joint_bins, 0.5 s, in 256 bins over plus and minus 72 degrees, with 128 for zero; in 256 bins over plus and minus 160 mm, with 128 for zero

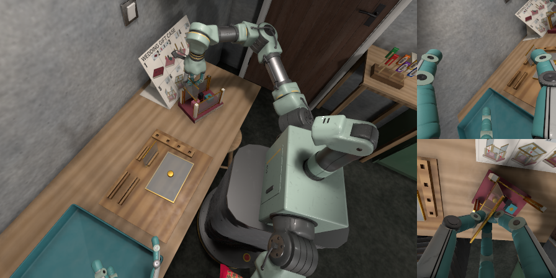R joints 118 58 -104 100 -119 120 -54, 480 -364 232, 6 -5 -100, -59 -81 1, 0, tips 0 -10 146, 5 4 146, -5 4 146. L joints 19 46 32 119 -103 87 -142, 458 337 322, 68 -73 -7, -73 -68 -10, 142, tips 0 82 147, 71 -41 147, -71 -41 147. Torso joints 282. Camera 332 302 928, 1 -50 -86, -96 -24 13

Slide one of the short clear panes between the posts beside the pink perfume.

126 128 129 130 128 126 131 15 128 128 128 128 128 128 128 128 128 128 128 128 128 128 128 128 255 128 128 128 128 128 128 128 128 128 128
